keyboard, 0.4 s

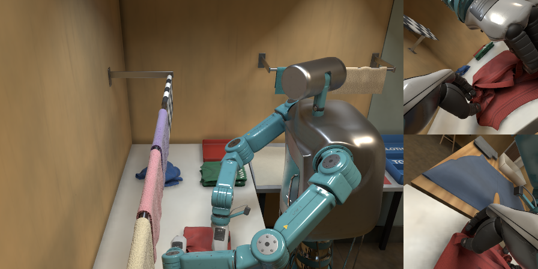R 74 946 935, 5 97 23, -22 24 -94, 18, tips 15 30 124, 21 63 125, 4 63 125. L -70 945 941, -2 92 38, 4 38 -92, 19, tips 16 -30 125, 21 -64 125, 4 -64 125. Base. Camera 986, 0 45 89, 100 0 0

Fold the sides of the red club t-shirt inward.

R> r5 s3 k3 j1 z7 thumb 0 -3 0 index 0 3 0 middle 0 4 0 L> r5 s5 k5 z4 thumb 0 2 -1 index 0 -3 0 middle 0 -2 -1
